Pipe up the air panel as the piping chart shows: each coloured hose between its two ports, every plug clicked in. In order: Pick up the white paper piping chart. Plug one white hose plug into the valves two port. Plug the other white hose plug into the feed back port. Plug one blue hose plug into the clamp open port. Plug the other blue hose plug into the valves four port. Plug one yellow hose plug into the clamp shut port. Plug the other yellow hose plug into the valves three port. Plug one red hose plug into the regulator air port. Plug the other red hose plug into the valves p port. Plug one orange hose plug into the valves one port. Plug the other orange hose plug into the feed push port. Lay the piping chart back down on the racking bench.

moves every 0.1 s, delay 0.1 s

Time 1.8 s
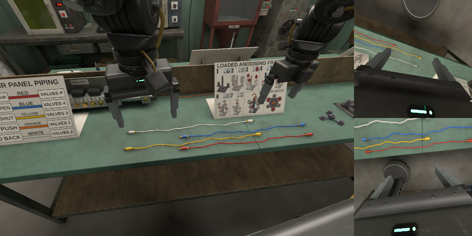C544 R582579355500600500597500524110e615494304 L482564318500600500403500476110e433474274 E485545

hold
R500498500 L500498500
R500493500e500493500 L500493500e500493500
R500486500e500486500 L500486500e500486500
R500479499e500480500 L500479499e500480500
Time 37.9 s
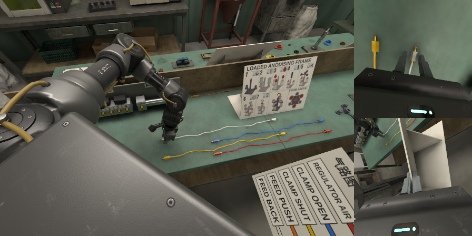C555 R613609245452579539586550506003e635551156 L483683347478597496481500598030e457575369 E533555

L499504500
L499504500
L500505500
L500505500
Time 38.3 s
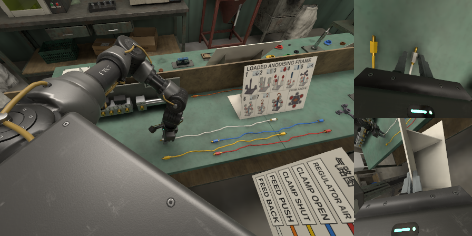C555 R613609245452579539586550506003e635551156 L483685347478597496481500598030e457576368 E533555

L500505500
L500505500
L500500500
hold
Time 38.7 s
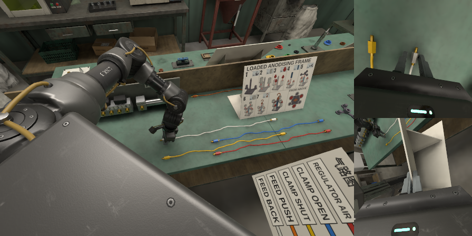C555 R613609245452579539587550506003e635551156 L483686347478597496481500598030e457577369 E533555

hold
hold
hold
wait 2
L500500499500500500470
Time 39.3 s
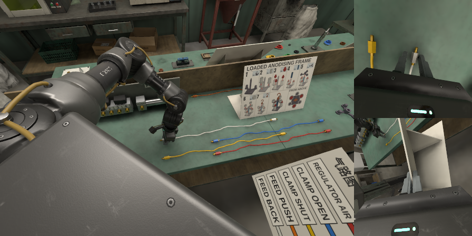C555 R613609245452579539586550506003e635551156 L483686347478597496481500598030e457577368 E533555

hold
hold
hold
hold
hold
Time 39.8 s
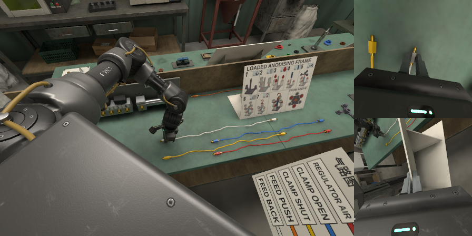C555 R613609245452579539586550506003e635551156 L483686346478597496481500598015e457577368 E533555

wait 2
L499488500
L498476501500501499500
L492467503500505500500
L483465505500510500500
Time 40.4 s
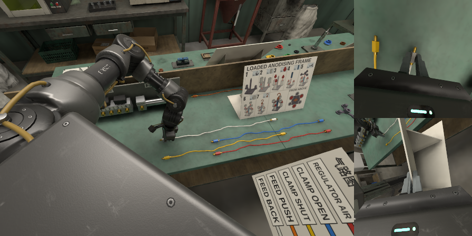C555 R613609245452579539586550506003e635551156 L482679347478598496483500598015e454571370 E533555

L469470509500519500500
L458480513500527500500e464478503
L450488515500532501500e455485500
L448491517500534500500e442493494
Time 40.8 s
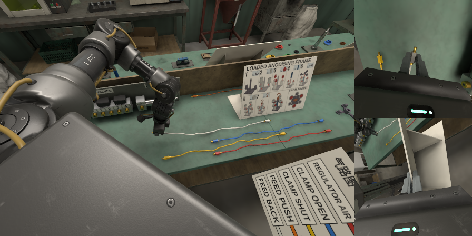C555 R613609245452578539586550506003e635551156 L469668351478598503513500599015e439562371 E533555

L447492517500534500500e435496488
L447492516500535500500e427497481
L448492516501535500500e422497473
L448492516501535500500e418499462
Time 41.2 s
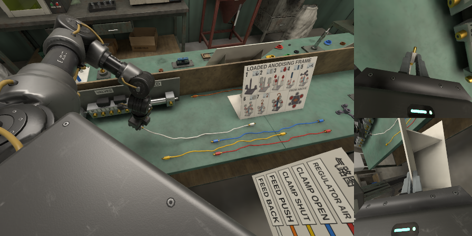C555 R613609245452579539586550506003e635551156 L447665358482598513559500581015e409561364 E533555

L448492516501534500500e422495454
L448492516500534500500e428491448
L454494514500530500500e441493449
L462498511501525500500e457494458
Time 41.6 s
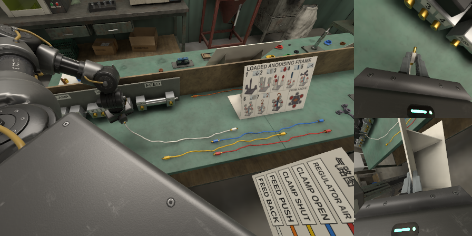C555 R613609245452579539586550506003e636551156 L426662365490598520589500545015e380558345 E533555

L472505508501519500500
L480512506500513500500
L484518503500508500500
L488521502500505500500
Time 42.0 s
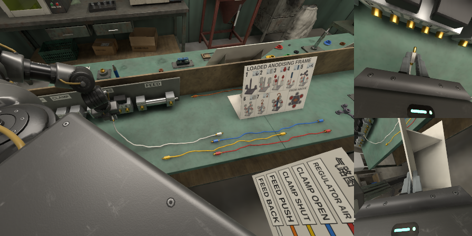C555 R613609245452579539587550506003e636551156 L415665369495597522597500523015e373557337 E533555

L491521500500503500500
L494519499
L497511499
hold
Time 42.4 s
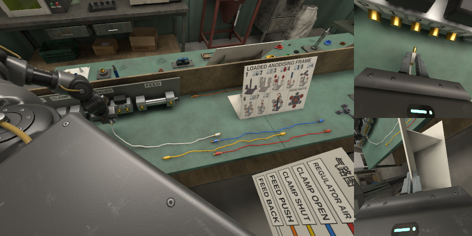C555 R613609245452579539587550506003e636551156 L412673369496597522598500519015e374559339 E533555

hold
hold
L495500510
L491500519
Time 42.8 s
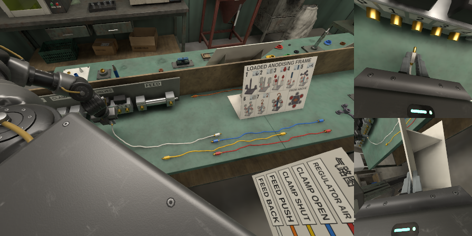C555 R613609245452579539586550506003e635551156 L411673370496597522598500520015e374559339 E533555

L492500519
L495500513
L498499509
L499499507
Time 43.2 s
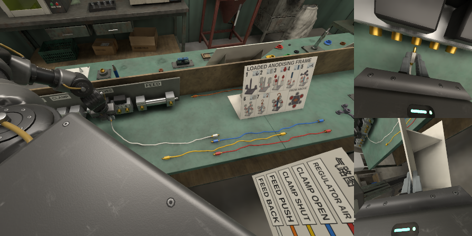C555 R613609245452579539587550506003e636551155 L409673376496597522598500520015e375559339 E533555

L498499507
L498500508501501500500
L499501510502501500500
L498500512
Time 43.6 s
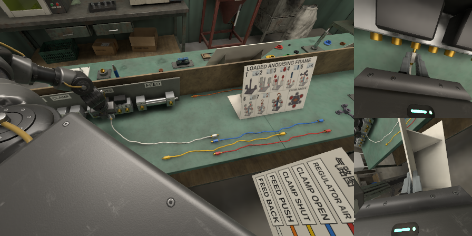C555 R613609245452579539586550506003e635551156 L408673379496597523598500519015e375559341 E533555

L498500514502500500500
L498500516503499500500
L498500515505499501500
L499500510505500501500
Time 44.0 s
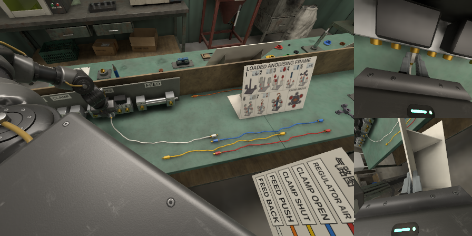C555 R613609245452578539586550506003e635551157 L408673381496597523598500519015e376559342 E533555

L500500505503500501500
L501500500501500500500
L501500499
hold
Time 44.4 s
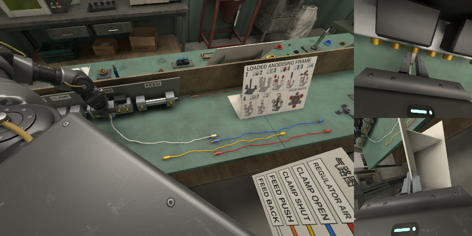C555 R613609245452579539587550506003e636551155 L408673379495597524598500519015e376559340 E533555

hold
L501500499500500500513
hold
hold
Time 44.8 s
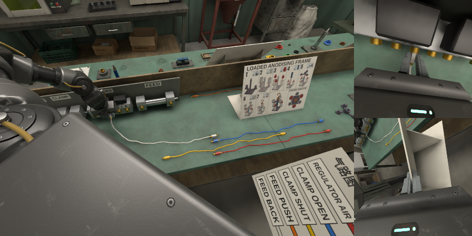C555 R613609245452579539587550506003e636551156 L408673379495597524598500519019e376559340 E533555

hold
L501498498
L501489495
L503478492
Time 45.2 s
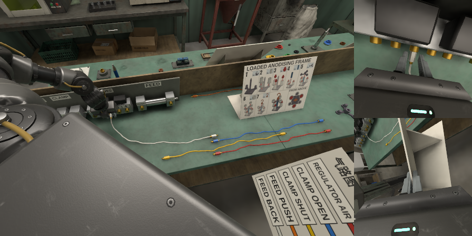C555 R613609245452579539586550506003e635551156 L408672379495597524598500519028e375559339 E533555

L510469488500503499500
L520468486500506500503
L534476487500511500500
L547487490499516500500
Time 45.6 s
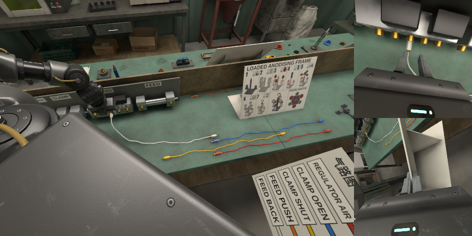C555 R613609245452579539587550506003e636551156 L416660374498597525599500511031e372556336 E533555

L558496492499520500500
L562500492500522500500
L565501491500523500500
L564501490499523500500
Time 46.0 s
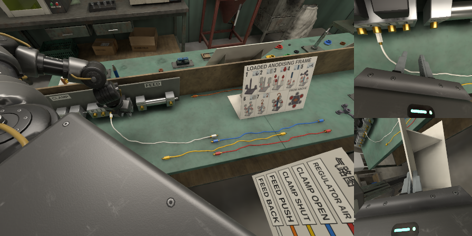C555 R613609245452579539587550506003e635551155 L441659369505597524598500480031e384559349 E533555

L565501490499523500500
L565501491500523500500
L565501492500522500500e557505531
L564501492500522500500
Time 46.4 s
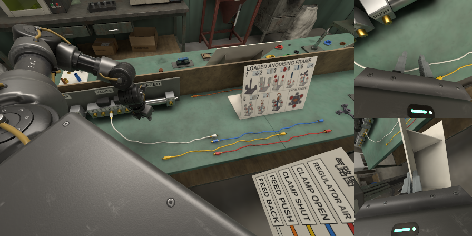C555 R613609245452579539587550506003e636551156 L468660365512597521586500450031e406563363 E533555

L564500492500522500500
L564501490500523500500
L564500490499523500500
L564501491499523500500e560502509
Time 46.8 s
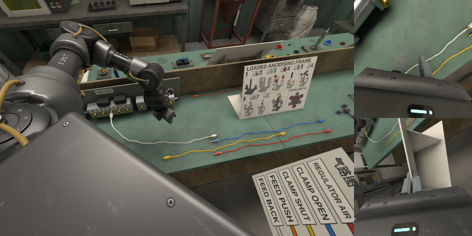C555 R613609245452579539587550506003e635551156 L495660361517597515566500425031e431565370 E533555

L564501492500522500500e559500506
L564500491500522500500e558501502
L563500491500522500500e555503498
L560502491500521500500e553502495
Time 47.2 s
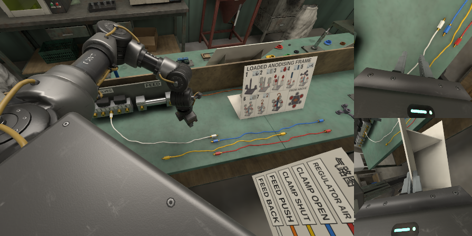C555 R613609245452579539586550506003e635551156 L521660357521597509538500408031e455565371 E533555

L552507492500517499500
L543513494500512499500
L532517496500507500500
L520517497500503500500
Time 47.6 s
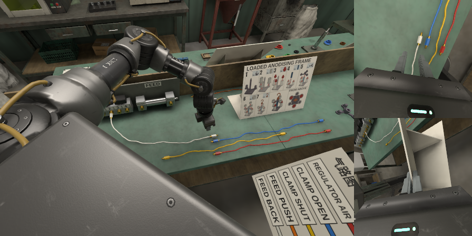C555 R613609245452579539586550506003e635551156 L540665355522598504520500402031e472569367 E533555

L509511498
hold
hold
hold
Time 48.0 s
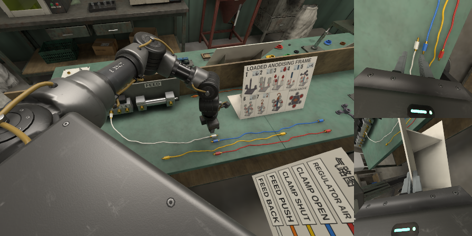C555 R613609245452579539586550506003e635551156 L543668354522597504519500402031e475571366 E533555

hold
L506508499500501500490
L513517497
L515524496500501500500
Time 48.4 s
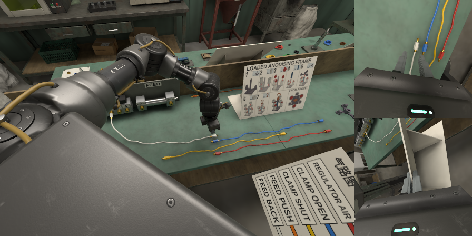C555 R613609245452579539587550506003e636551156 L545671354522597504518500402021e478574364 E533555

L514526497501501499500
L509525498
L503523499
L501518500500500500500
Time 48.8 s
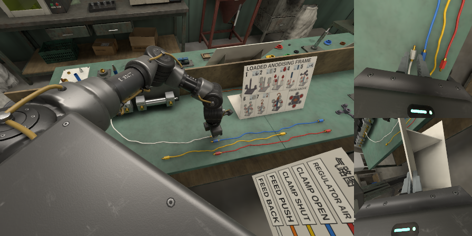C555 R613609245452579539586550506003e635551156 L549682353522597504518500402021e482581360 E533555

L500514500
L500507500
hold
hold
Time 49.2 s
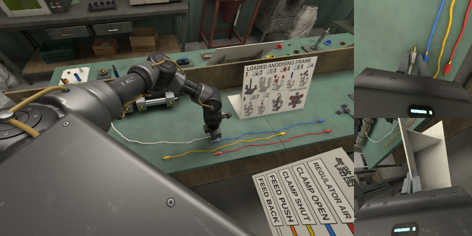C555 R613609245452579539586550506003e635551156 L549686352522597504518500402021e483583359 E533555

L499500500500500500479
hold
hold
L500500500
hold
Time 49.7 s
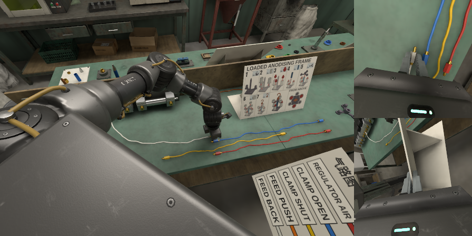C555 R613609245452579539586550506003e635551156 L549686353522597504518500402015e483583359 E533555

hold
L500488500
L498476501500499500500
L493466505500495500500
L486464510500489500500
